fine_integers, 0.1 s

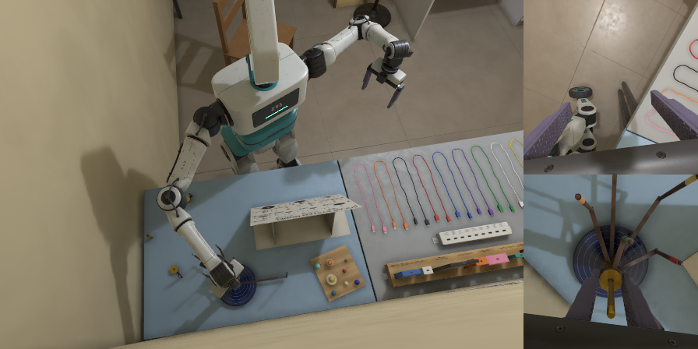R 535 -468 111, 0 0 -100, -32 95 0, 35. L 240 460 266, 0 0 -100, 99 17 0, 128. Base. Camera 728 -380 1395, -37 18 -91, 54 84 -5
53539,-46766,11090,-5077,31003,42,3467,23960,45982,26631,20220,24040,-36,12800,0,0,0

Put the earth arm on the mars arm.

53536,-46766,10390,-5071,30980,36,5167,23953,45993,26654,20220,24042,-36,12800,-3,-6,-3
